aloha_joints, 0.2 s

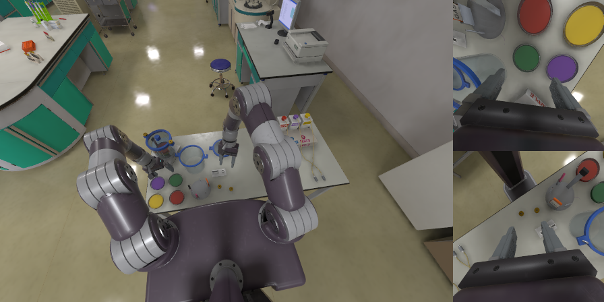R joints -11 51 9 97 17 42 19, 391 -75 229, -35 14 -93, 38 92 -1, 52. L joints 22 57 32 71 27 29 -42, 448 290 122, -1 -24 -97, -7 97 -24, 94. Torso joints 954. Base. Camera 12 -10 966, 52 -9 -85, -16 -99 0
[0.376, 0.989, 0.564, 1.238, 0.473, 0.498, -0.737, 1.00, -0.201, 0.896, 0.165, 1.690, 0.305, 0.741, 0.335, 0.55, 0.954, 0.000, 0.000, 0.000]

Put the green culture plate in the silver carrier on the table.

[0.329, 1.006, 0.581, 1.224, 0.383, 0.454, -0.855, 1.00, -0.111, 0.913, 0.169, 1.676, 0.445, 0.802, 0.363, 0.55, 0.954, 0.000, 0.000, 0.000]
